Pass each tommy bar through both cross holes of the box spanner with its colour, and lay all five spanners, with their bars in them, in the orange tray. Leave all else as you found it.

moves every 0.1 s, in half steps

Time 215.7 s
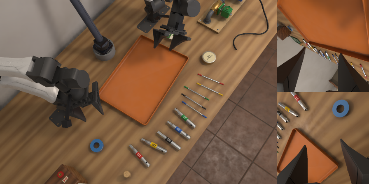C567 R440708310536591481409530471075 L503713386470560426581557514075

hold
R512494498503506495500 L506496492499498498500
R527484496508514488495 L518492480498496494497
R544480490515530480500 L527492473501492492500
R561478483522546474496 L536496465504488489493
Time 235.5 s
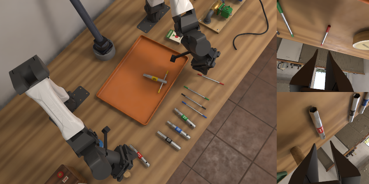C567 R476727274572567485558452565032 L550726362558572462544511589022

R505550519502504506500
R502566524505506509500 L510498484497502500500
R502570527 L505516493500502500500
R502558519504504507500 L500538503503500500500
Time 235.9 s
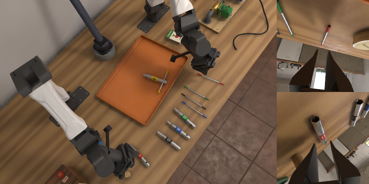C567 R477733277571569486559452565032 L550726362558572462544511589022

R506540508 L501556507503496500500
R508528501 L501572514506494501500
R508526501 L501574517507492502500
R507530505500504503492 L503562513
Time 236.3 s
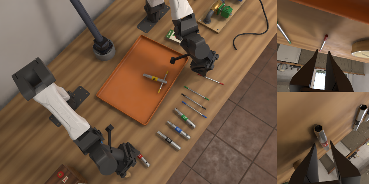C567 R478735278571569486560452564032 L550731362558573463544510589022

R505532506 L508542506
R505532509501502504495 L508532501
R502530509 L508528501
R499530508 L507530505
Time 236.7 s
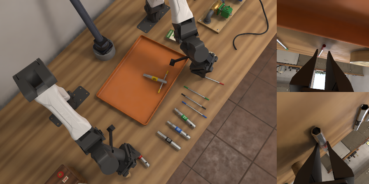C567 R479736278571569485560453565019 L550736363558574465543510590022

hold
hold
R498530510502502506481 L505524509502494499478
hold
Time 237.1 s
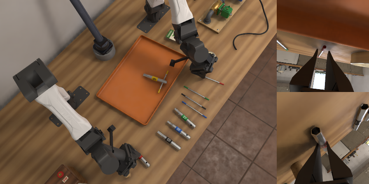C567 R479736277571568484560453565016 L550737363558573464543510590022

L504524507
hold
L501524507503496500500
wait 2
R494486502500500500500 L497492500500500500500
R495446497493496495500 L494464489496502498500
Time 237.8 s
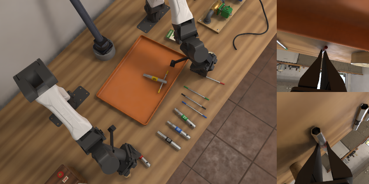C567 R480736277572568484559453565016 L550737362559573464542510590005

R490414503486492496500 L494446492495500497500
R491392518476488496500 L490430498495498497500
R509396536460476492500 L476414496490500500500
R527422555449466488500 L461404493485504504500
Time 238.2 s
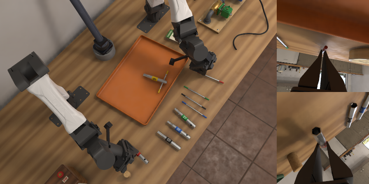C567 R478729279573567483557455568016 L549734363558573464543510590005

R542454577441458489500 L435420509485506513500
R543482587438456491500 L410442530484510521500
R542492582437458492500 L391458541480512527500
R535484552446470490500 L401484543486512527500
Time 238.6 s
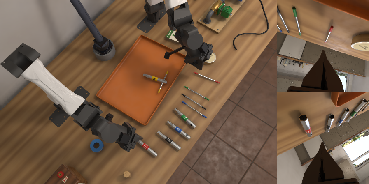C567 R484721292580558485538470587000 L542722363556571456545518587000

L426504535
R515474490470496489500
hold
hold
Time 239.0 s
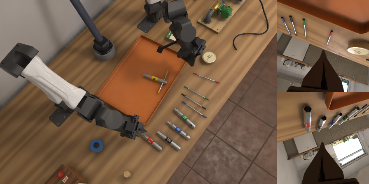C567 R488719297584553485527484595000 L534720367548573451547526584000

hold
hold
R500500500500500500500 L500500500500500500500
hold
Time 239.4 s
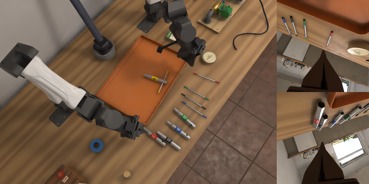C567 R488719297584552484527485595000 L533720366548573451547527584000

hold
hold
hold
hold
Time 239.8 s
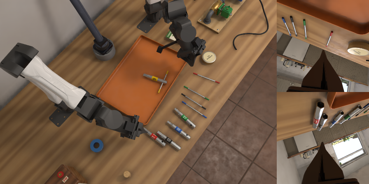C567 R488719297584552484527485595000 L534720367548573451546526585000

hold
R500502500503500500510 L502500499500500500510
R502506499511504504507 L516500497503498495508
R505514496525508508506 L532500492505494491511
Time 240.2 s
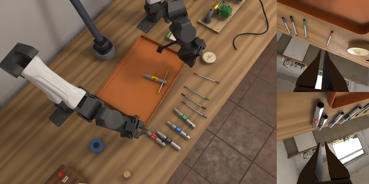C567 R488719297584553484528485595010 L534720367548573451546526585006

R509524492541516513500 L548504483510492487500
R511534485556522518513 L565510472512488483514
R512536483566528521500 L577514470515486480500
R509540485571530520504 L578518475516486479500
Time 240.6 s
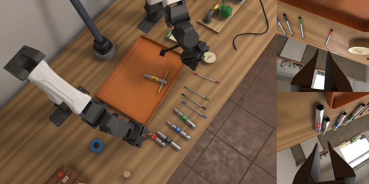C567 R490723294579560487537471588022 L539723365552573457544520587020

R505536493565526519500 L567516481515488480500
R501530502557522515500 L556510483512490483500
hold
L534494488501494489503
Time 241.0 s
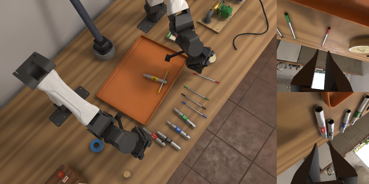C567 R490728291573568493549455575026 L545727363558574465542511590020

hold
hold
R504498502
L520492489
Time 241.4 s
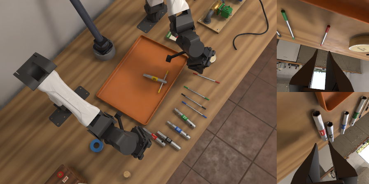C567 R490728293572569496551452572026 L546726363559573465541510591023

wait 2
R504514505504502502500
R505532509500504503497
R509546514
R511556517497506503500 L516496492
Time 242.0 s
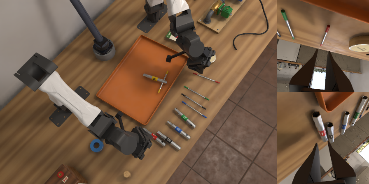C567 R491729293572569496550452572023 L546726363559573465541510591023

R511558520 L509516498500500497500
R510548515 L499538506503500500500
R511536504 L495560509504502505500
R510528500 L491578515505502506500
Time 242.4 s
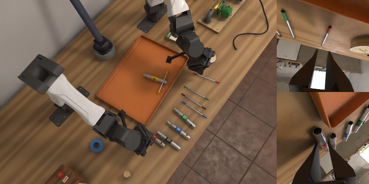C567 R492735296571570495551452571023 L546727363560572464541511591023

R508526501 L491580515505502509500
R504528505 L495566507
R501528507 L499544498
R499528508500502503497 L502532493
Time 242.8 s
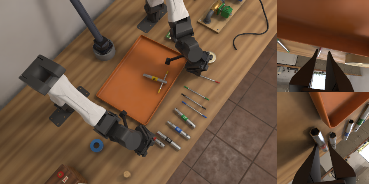C567 R493736296573569494551452571023 L545737365557575467541509591023

R498530510501502504500 L501528494
R498530510 L500528497
R498530510501502504478 L502530499500500503477
hold
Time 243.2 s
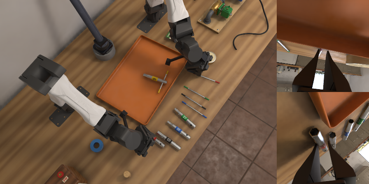C567 R494736296573568493551452572017 L545737365558574466541510591007

R496530511
hold
hold
L494530508
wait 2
R493486501500498500500 L492494496497500503500
R495446497496496495500 L490462488493500501500
R493412504486492493500 L490444490493498498500
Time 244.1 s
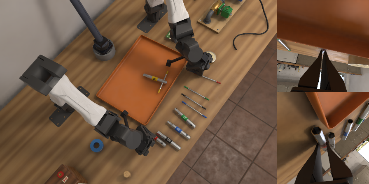C567 R494736296574567493551452572016 L545736363558573464541511590005

R491388515474486493500 L487426497
R504390530456476484500 L472408497490500500500
R517418543444466482500 L453400497484506506500
R524450558436458483500 L427420516481508515500
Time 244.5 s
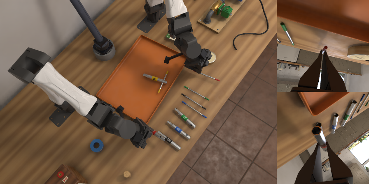C567 R494722300578562491541459582016 L542729363558573463542513590005

R524476561432456486500 L400446536481512524500
R523482556429458486500 L382466545479516531500
R529468551425458479500 L368482554477520535500
R538452546423458473500 L366484551475522539500
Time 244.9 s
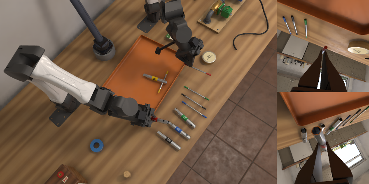C567 R496722312581558495519482596016 L530720367550571450546527585005

R543446545423456470500 L367474540469522538500
R543462545424456474500 L369464533465520536500
R541478547424456480500 L371462529464520538500
R537482548424456480500 L374458521460520536500
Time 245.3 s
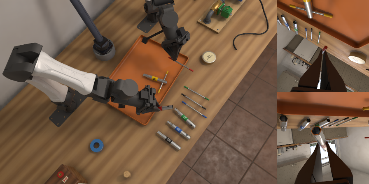C567 R501718322587549498496511599016 L513714372534567434550547573005

R535482549424454480500 L381454510457520536500
R529482551424454480500 L391460497458520534500
R521480557424454477500 L404466484461518532500
R511464564426456473500 L423484473470514530500
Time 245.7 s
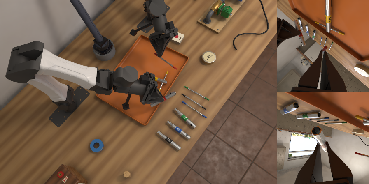C567 R504716331590542505475542588016 L498709374518558421549565559005

R502452566429458468500 L439500467479512525509
R498454551440466469500 L453504469484508521500
R500454534454476473500 L466502471
R506460516469486479500 L481492480489502509500
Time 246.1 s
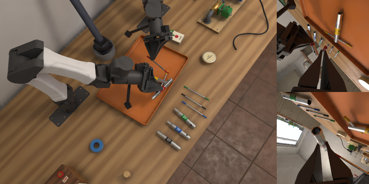C567 R503715342591538514463565567016 L491709371510554416545572552005

R511466507483494486500 L494480487490500503500
R510474502 L500478490490500500500
hold
hold
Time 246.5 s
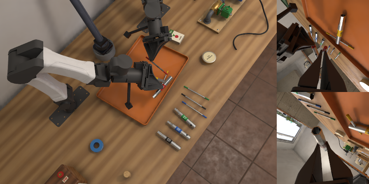C567 R504714343592537514462569561016 L491709370510553416544573551005

R510494484502510499500 L499482493
R510506465508520506500
R516510440516532510500
R519508419525544511500
R514492403530552509500
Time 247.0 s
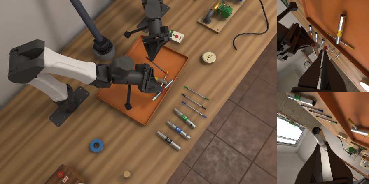C567 R505716337591540508465565567016 L491709370510553416544573551005

R504476401534556503500
R489474405535558502500
R477476410535558502500
R469478412535558502500
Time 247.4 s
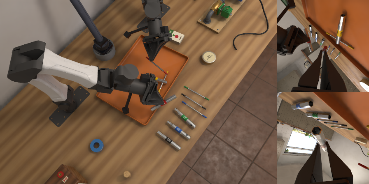C567 R504716326590543494479555581016 L491709370510553416544573551005

R466478411534558503500
R466486411532558505500
R464496413532558507500
R461502415533558509500
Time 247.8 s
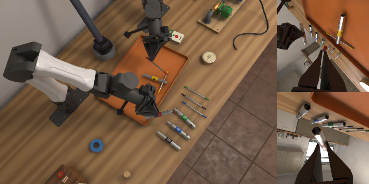C567 R499717312584550477501540591016 L491709370510553416544574551005

R458506418533558509500
R459506419535558510500
R459506422536556509500
R460508424537556511500
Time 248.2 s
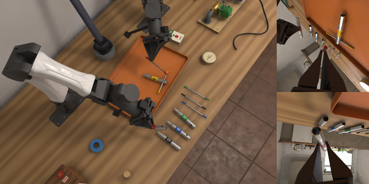C567 R493719301574558465523527594016 L491709370510553416544574551005

R460516424537554511500
R463526424539554509500
R465536426540554508500
R463554430540552508500
